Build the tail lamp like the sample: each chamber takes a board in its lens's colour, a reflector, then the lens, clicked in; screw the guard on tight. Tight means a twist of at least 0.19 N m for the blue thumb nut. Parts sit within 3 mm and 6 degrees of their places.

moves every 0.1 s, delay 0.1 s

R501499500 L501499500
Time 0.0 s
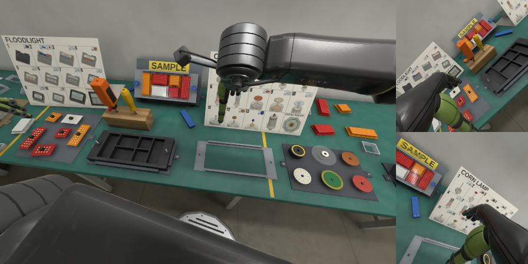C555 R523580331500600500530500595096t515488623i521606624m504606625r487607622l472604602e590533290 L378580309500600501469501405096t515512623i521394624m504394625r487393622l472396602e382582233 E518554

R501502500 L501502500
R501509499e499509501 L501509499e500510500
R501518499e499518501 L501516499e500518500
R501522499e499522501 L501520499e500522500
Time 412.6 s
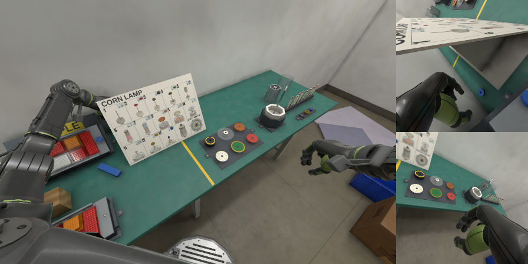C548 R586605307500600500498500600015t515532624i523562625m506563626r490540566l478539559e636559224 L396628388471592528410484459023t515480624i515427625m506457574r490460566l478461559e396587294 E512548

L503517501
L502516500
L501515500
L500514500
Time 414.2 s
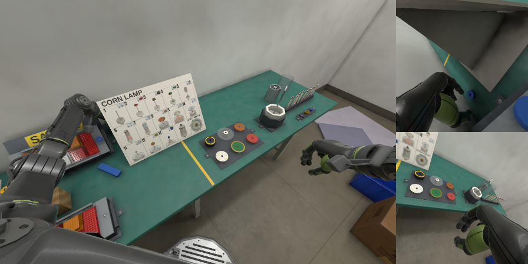C548 R586605307500600500498500600015t515532624i523562625m506563626r490540566l478539559e636559224 L396642389471592528410484459023t515480624i515427625m506457574r490460566l478461559e400592295 E512548

hold
L501499499
L501502500
L502504500
L502504500
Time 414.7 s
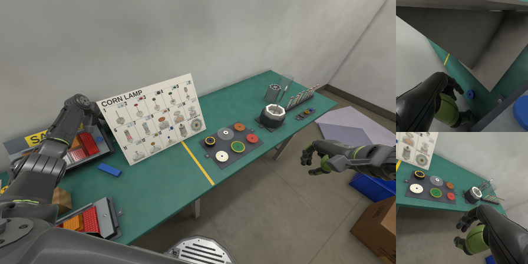C548 R586605307500600500498500600015t515532624i523562625m506563626r490540566l478539559e636559224 L396643389471592528410484459023t515480624i515427625m506457574r490460566l478461559e400592295 E512548

L502504499
L502504499
L502503500
L503503502
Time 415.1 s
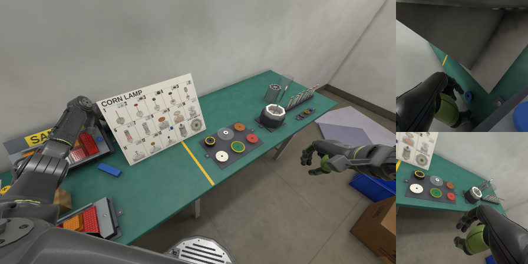C548 R586605307500600500498500600015t515532624i523562625m506563626r490540566l478539559e636559224 L397645389471592528410484459023t515480624i515427625m506457574r490460566l478461559e401593296 E512548

L503502503
L504502502
L503503501
L502504501
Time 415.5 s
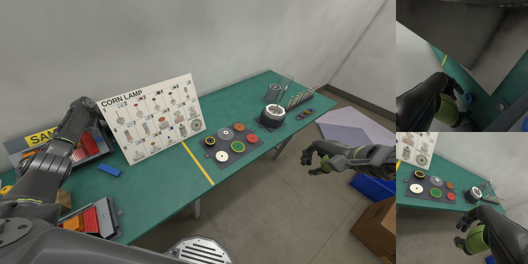C548 R586605307500600500498500600015t515532624i523562625m506563626r490540566l478539559e636559224 L398647390471592528410484459023t515480624i515427625m506457574r490460566l478461559e403593297 E512548

L502503501
L503503501
L502503501
L501504500
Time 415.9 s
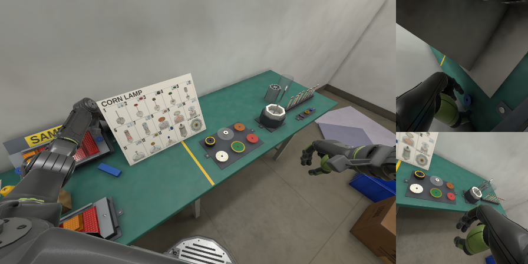C548 R586605307500600500498500600015t515532624i523562625m506563626r490540566l478539559e636559224 L399649391471592528410484459023t515480624i515427625m506457574r490460566l478461559e404594298 E512548

L501504500
L501505499
L500504499
L500505498
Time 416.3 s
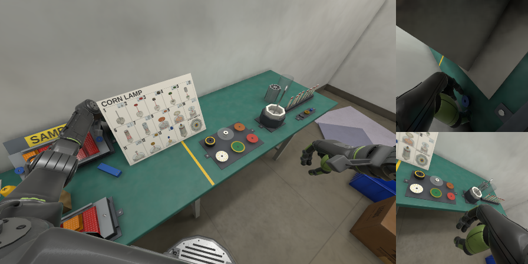C548 R586605307500600500498500600015t515532624i523562625m506563626r490540566l478539559e636559224 L400651392471592528410484459023t515480624i515427625m506457574r490460566l478461559e405594299 E512548

L500498499
Li500499501
hold
hold
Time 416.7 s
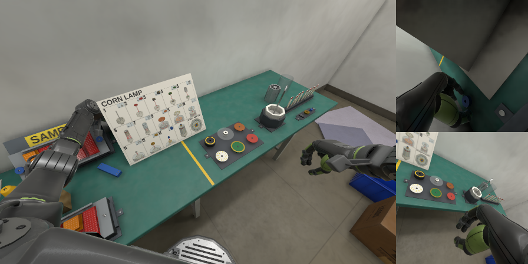C548 R586605307500600500498500600015t515532624i523562625m506563626r490540566l478539559e636559224 L400651392471592528410484459023t515480624i515427625m506457574r490460566l478461559e406594299 E512548

hold
hold
L499500496501496498500
L499500495502494497500
L499499496502496498500
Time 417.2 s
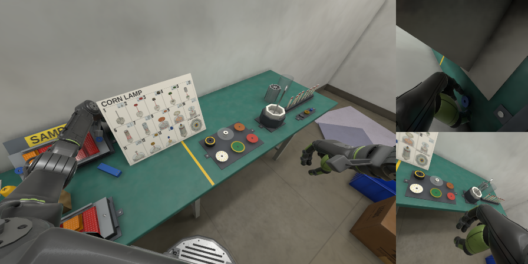C548 R586605307500600500498500600015t515532624i523562625m506563626r490540566l478539559e636559224 L399651391472592528412486455023t515480624i515426626m506457574r490460566l478461559e405595298 E512548

hold
L500499499
hold
Lt500494500i500506500
Lt500498500i500503500
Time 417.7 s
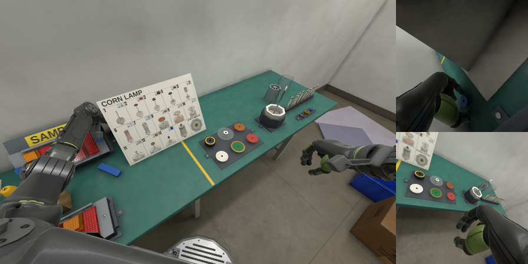C548 R586605307500600500498500600015t515532624i523562625m506563626r490540566l478539559e636559224 L399651391472592528412488453023t515480624i515427626m506457574r490460566l478461559e404596296 E512548

Lt500492498i501509498m500500498r500500499l501500499
Lt501485496i502515496m500500497r500500497l501500497
Lt499497500i499504500m500500501r500499500l500500501
Lt499503501i499498501m500500502r500500501
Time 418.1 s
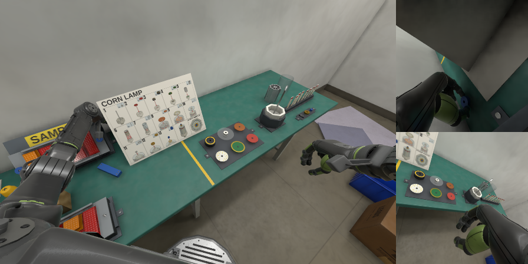C548 R586605307500600500498500600015t515532624i523562625m506563626r490540566l478539559e636559224 L399651391472592528412488453010t516471623i516436624m507457572r490460564l479461557e404596296 E512548

Lt500495499i500505498m500499500r500499500l500500501
Lt501486496i502513495m500500497r500500497l501500497
Lt502481495i503518495l501500497
Li503516496m500500497r500500497
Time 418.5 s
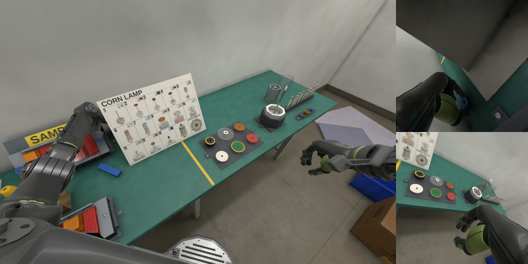C548 R586605307500600500498500600015t515532624i523562625m506563626r490540566l478539559e636559224 L399651391472592528412488453009t515471623i516437624m507457572r490460563l479461557e404596296 E512548

Lm500500497r500500497l500500498
Lt502483495i502516495m500500497l500500498
Li502516494m500500497r500500497l500499498
Lt502486496m500500497l500499498
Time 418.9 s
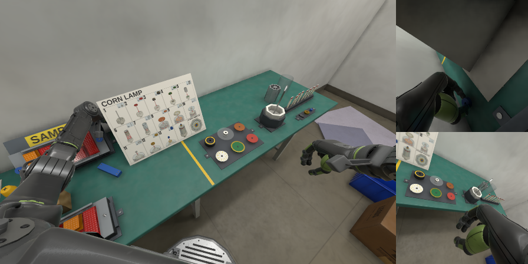C548 R586605307500600500498500600015t515532624i523562625m506563626r490540566l478539559e636559224 L399650391472592529412488453003t514467623i517441624m507457568r490460560l479460555e403596296 E512548

Lt503484495i502514495m500500497r500499497l500499498
L499499498
L498497498t503483494m500499498l500499498
L498494498m500499498r499499499
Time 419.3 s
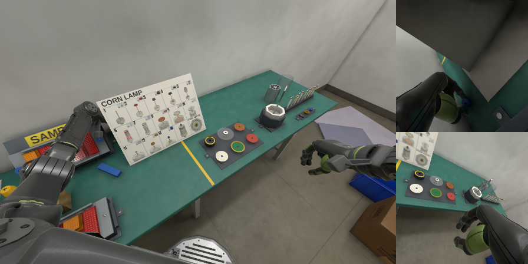C548 R586605307500600500498500600015t515532624i523562625m506563626r490540566l478539559e636559224 L399650391472592528412488453003t514467623i517442624m507456565r490459557l478459553e403596296 E512548

L498492498
hold
Lt502484495i501512496m500499499r500499499
Lt502485495i501511496
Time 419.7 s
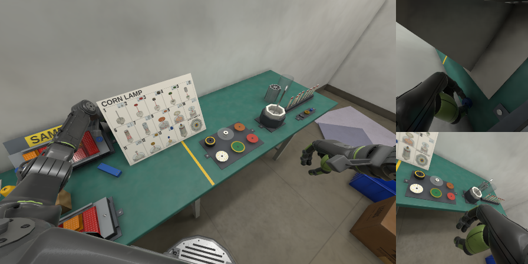C548 R586605307500600500498500600015t515532624i523562625m506563626r490540566l478539559e636559224 L399648390472592528412488453003t515467623i517442624m507455563r490458557l478458551e403595295 E512548

Lt502486496i501511497r500499499
Lt501489497i501508498
L502498500499501499500t501494499
L504498500499502498500t499509503i498491503m499502509r500502507l501502506
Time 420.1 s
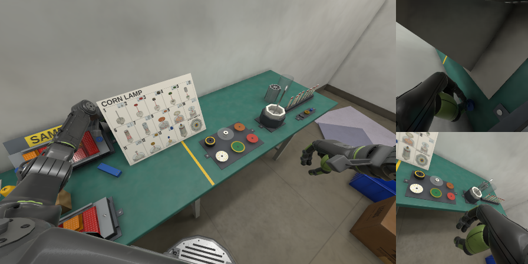C548 R586605307500600500498500600015t515532624i523562625m506563626r490540566l478539559e636559224 L399648390472592528412488453000t516459622i517447623m507455562r490457556l478458551e403595295 E512548

L506499500500502497500
hold
Lm500500502r500500502
Li500499500m500500502r500500502l500500502
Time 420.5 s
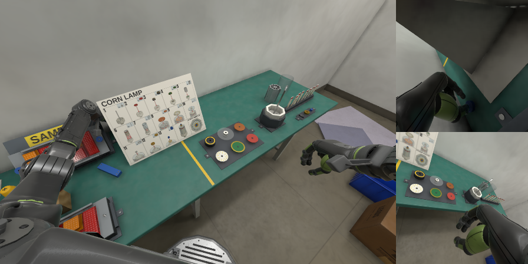C548 R586605307500600500498500600015t515532624i523562625m506563626r490540566l478539559e636559224 L401648391476593528411490455005t515468624i515439626m506457571r490459563l479461557e404595297 E512548

L501499499m500500502r500500502
L503499500500502499500m500500502r500500502l500500502
L505499500500503497500m500500502r500500502
L505498500500503497500
L505499500500503498500
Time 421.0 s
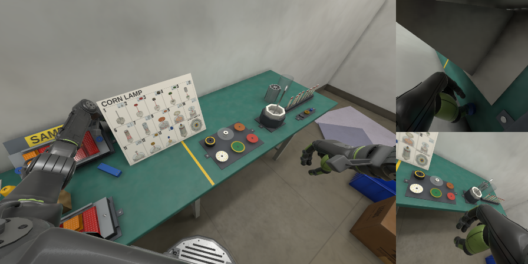C548 R586605307500600500498500600015t515532624i523562625m506563626r490540566l478539559e636559224 L402648391479593529410493458006t515468624i515438626m506457574r490459566l479461559e404595298 E512548

L505499501500502498500
L505499501500502497500
L505499500500503497500
L505499500500503497500
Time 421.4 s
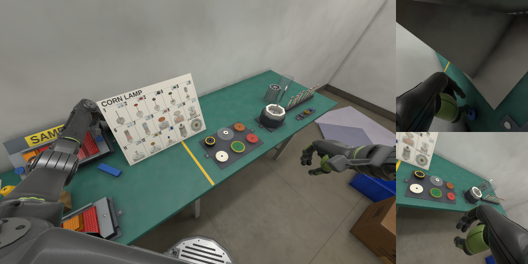C548 R586605307500600500498500600015t515532624i523562625m506563626r490540566l478539559e636559224 L404648392484594529408496461006t515468624i515438626m506457574r490459566l479461560e406594300 E512548

L505499500499502498500
L505499501499502498500
L505500500500502498500
L504501500500502498500
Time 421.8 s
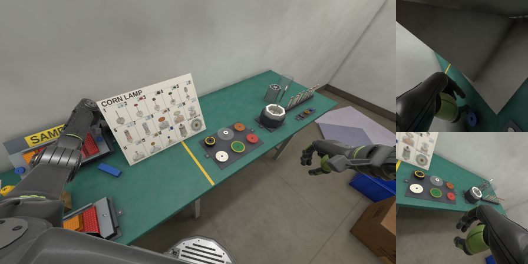C548 R586605307500600500498500600015t515532624i523562625m506563626r490540566l478539559e636559224 L407649392488595529406499465006t515468624i515438626m506457574r490459566l479461560e408593302 E512548

L502504499
L501504499
L500504499
L500503499
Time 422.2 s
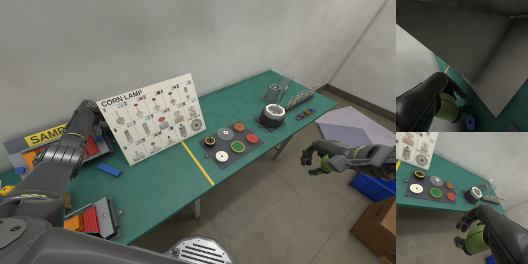C548 R586605307500600500498500600015t515532624i523562625m506563626r490540566l478539559e636559224 L407651392490595529406500466006t515468624i515438626m506457574r490459566l479461560e410592304 E512548

L500502498
hold
L500499499
hold
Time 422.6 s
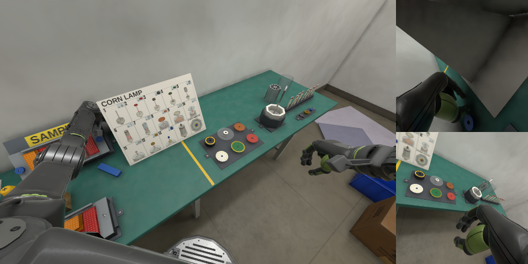C548 R586605307500600500498500600015t515532624i523562625m506563626r490540566l478539559e636559224 L407652392490595529406500466006t515468624i515438626m506457574r490459566l479461560e410592304 E512548

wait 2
Li500501500
hold
L500498499t500506500i499495500
L499494499t500518500i499480499
L499489499t500528500i499470499
L500488498t501535499i500465499
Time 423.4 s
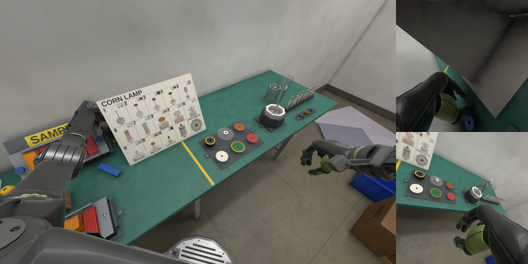C548 R586605307500600500498500600015t515532624i523562625m506563626r490540566l478539559e636559224 L407651393490595529406500466016t515475625i515431626m506457574r490459566l479461560e410592304 E512548

L500488498t501528498i501475498
L500491499
L501494499501499500500
L501497499
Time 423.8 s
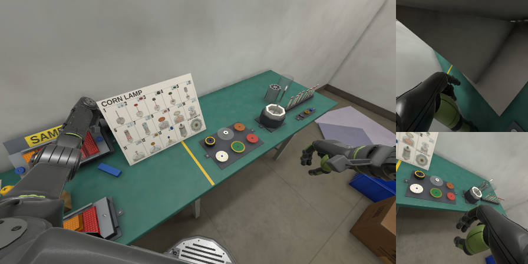C548 R586605307500600500498500600015t515532624i523562625m506563626r490540566l478539559e636559224 L407647392490595529406500466069t515510623i515396624m506457574r490459566l479461560e408592303 E512548

hold
L499498500500499501500
hold
L500499499
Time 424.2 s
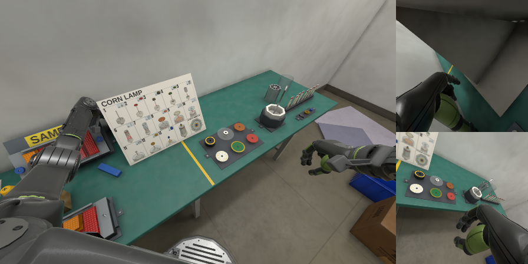C548 R586605307500600500498500600015t515532624i523562625m506563626r490540566l478539559e636559224 L407646393489595529406500465072t515512623i515395623m506457574r490459566l479461560e408593302 E512548

L500499498501500500500
L500499499501499500500
L499499499
hold
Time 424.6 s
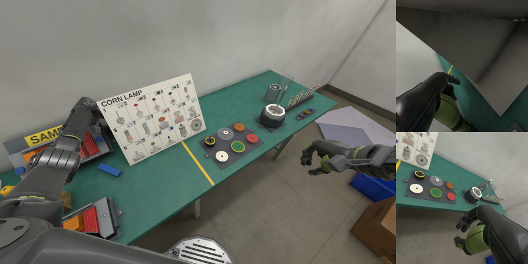C548 R586605307500600500498500600015t515532624i523562625m506563626r490540566l478539559e636559224 L407646393488595530407500464072t515512623i515395623m506457574r490459566l479461560e407593301 E512548

L499499499500500501500
L499498499500499501500
hold
hold
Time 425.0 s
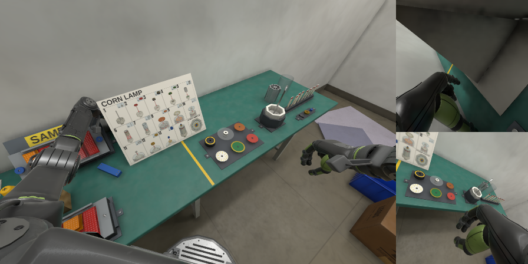C548 R586605307500600500498500600015t515532624i523562625m506563626r490540566l478539559e636559224 L407646393487595530407499463072t515512623i515395623m506457574r490459566l479461560e407593301 E512548

L499499499501500501500
L499499499501499501500
L499499499
hold
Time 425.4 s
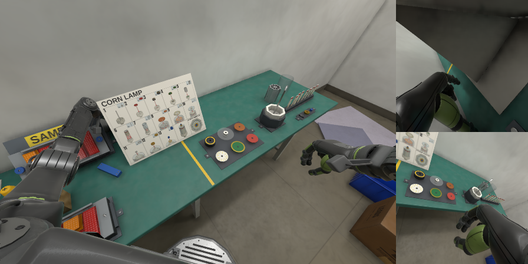C548 R586605307500600500498500600015t515532624i523562625m506563626r490540566l478539559e636559224 L406646393486594530407498462072t515512623i515395623m506457574r490459566l479461560e407594300 E512548

L499499500
L499499500501499500500
hold
L499498499
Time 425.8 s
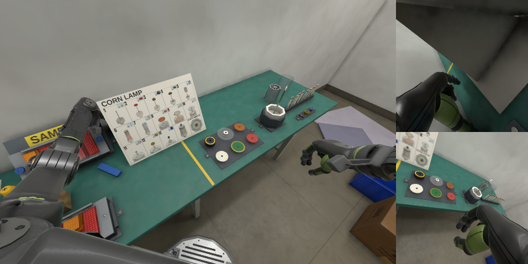C548 R586605307500600500498500600015t515532624i523562625m506563626r490540566l478539559e636559224 L406647393485594531408498461072t515512623i515395623m506457574r490459566l479461560e407594300 E512548

L498498499500500501500
hold
hold
hold
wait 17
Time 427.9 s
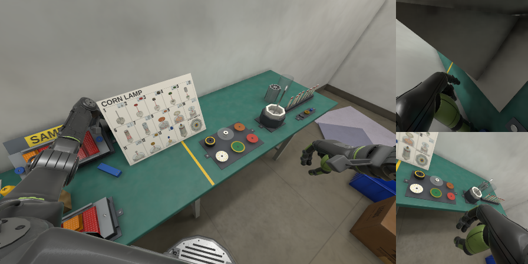C548 R586605307500600500498500600015t515532624i523562625m506563626r490540566l478539559e636559224 L405646393485594531408498461072t515512623i515395623m506457574r490459566l479461560e406594300 E512548

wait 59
L500493499
L500489499
L500491499
hold
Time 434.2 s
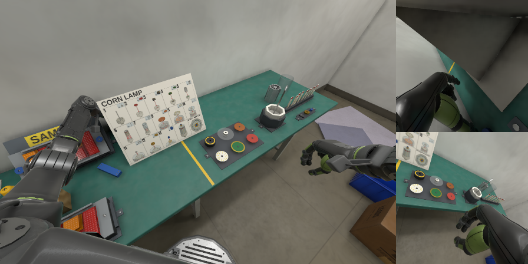C548 R586605307500600500498500600015t515532624i523562625m506563626r490540566l478539559e636559224 L405644393485594531408498461072t515512623i515395623m506457574r490459566l479461560e406593300 E512548

hold
L500499499
hold
Li500502501
Lt510496502i501497499m500500503
Lt540470500i503485494m499494524r500502510l500500502
Lt558439485i507471483m497457550r497482544l498496524
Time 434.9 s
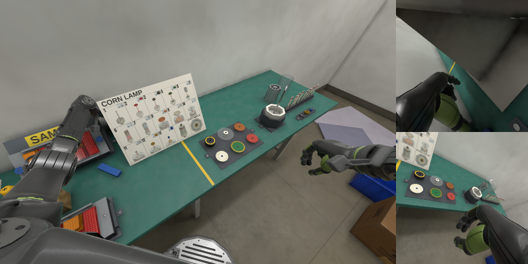C548 R586605307500600500498500600015t515532624i523562625m506563626r490540566l478539559e636559224 L405644393485594531408498461071t518512623i516395624m506457575r490459566l479461560e405593300 E512548

Lt545416465i510468476m498404532r492433551l489468544
Lt503414453m499400499r493400519l485429530
Lm502436476l484424500
Lt483475485i501496496m501486491l490459489
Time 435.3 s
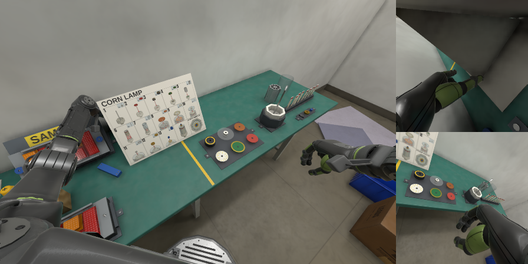C548 R586605307500600500498500600015t515532624i523562625m506563626r490540566l478539559e636559224 L405644393485594531408498461044t579425591i525363604m503369619r483396621l472427604e405593299 E512548

Lt489494499i498503503m501504503r500490492l498489493
Lt493508507i492531521m499538519r500512508l499502502
Lt488522511i490565527m500583505r503557517l503528512
Lt479536508i494574517m502592470r506592490l512566498
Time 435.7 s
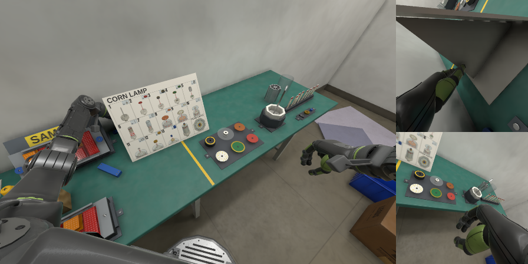C548 R586605307500600500498500600015t515532624i523562625m506563626r490540566l478539559e636559224 L405644393485594531408498461021t560402580i523369610m504364616r483363605l462385593e406593300 E512548

Lt469543497i499556503m503560451r507578457l515570469
Lt475533495m502520463r502538449l507542459
Lt485519495i500509498r501508472l506510470
Lt493505496m500501496l503501492
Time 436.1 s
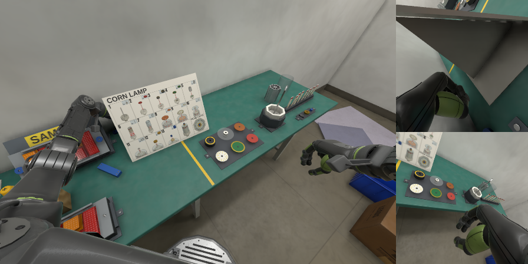C548 R586605307500600500498500600015t515532624i523562625m506563626r490540566l478539559e636559224 L405644393485594531408498461000t529448584i516445627m506456579r489459576l475461571e405593300 E512548

Lt497502498i500504499r500500497l501500496
L499499499500502502500t498502499i501503499m500500499
L497499499500504504500t499502499i500503499
L496499499500506506500t499501499
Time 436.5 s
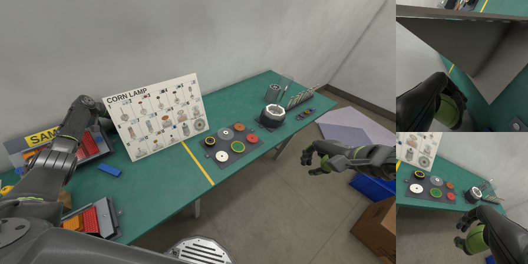C548 R586605307500600500498500600015t515532624i523562625m506563626r490540566l478539559e636559224 L405644393484594531407496462000t522455581i517450625m506457575r490460566l477461561e406593300 E512548

L495500498500506506500
L495501497501505505500
L495500496501505505500
L495500496500505505500
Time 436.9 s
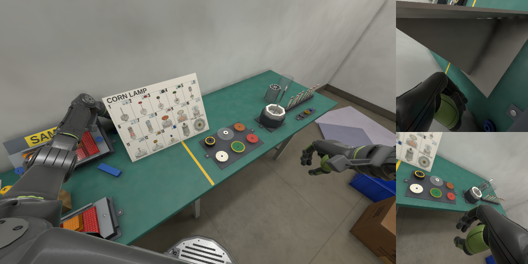C548 R586605307500600500498500600015t515532624i523562625m506563626r490540566l478539559e636559224 L403644393479592533405489470000t521456580i517452625m506456575r490460566l477461560e405592301 E512548

L495500497500505505500
L496500498500504505500
L496500497499504505500
L495500497499504505500
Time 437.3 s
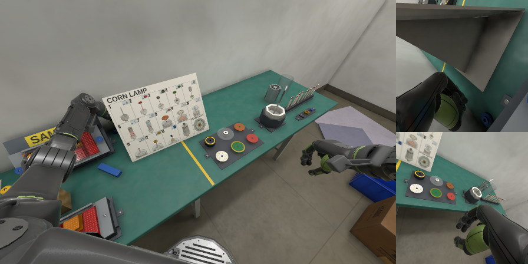C548 R586605307500600500498500600015t515532624i523562625m506563626r490540566l478539559e636559224 L400645392474590534405482477000t521456580i517452625m506456575r490460566l477461560e405591301 E512548

L495500497500504505500
L495500497500504504500
L495500497499504504500
L496500497499503504500
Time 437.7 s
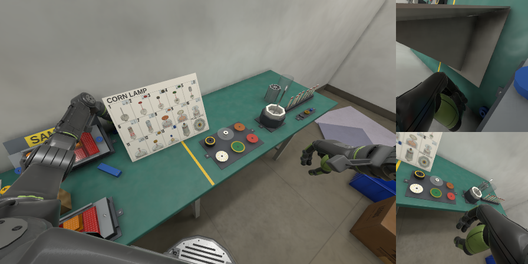C548 R586605307500600500498500600015t515532624i523562625m506563626r490540566l478539559e636559224 L398645391470589535405475483000t521456580i517452625m506456575r490460566l477461560e405590301 E512548

L496499497499502504500
L495499497499502504500
L495499498499502504500
L495500498499501504500
